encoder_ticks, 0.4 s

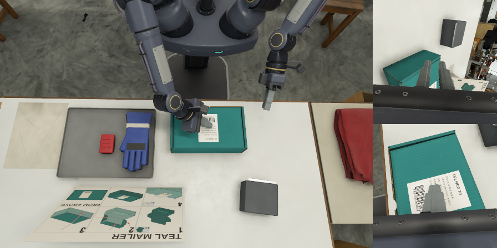R joints -11 47 -7 90 41 41 74, 542 -4 910, 10 66 -74, 99 -16 0, 0. L joints 13 17 14 134 23 -25 46, 486 200 968, 78 -10 -61, 61 -7 79, 14. Torso joints 507. Base. Camera 810 -113 1741, -31 3 -95, 0 100 3
1919,2587,1970,3072,2513,2517,2892,0,2196,2241,2207,3575,2312,1762,2569,14,507,0,0,2048

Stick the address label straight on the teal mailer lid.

1920,2539,1986,3166,2530,2472,2864,0,2203,2235,2204,3570,2306,1778,2568,14,507,0,0,2048
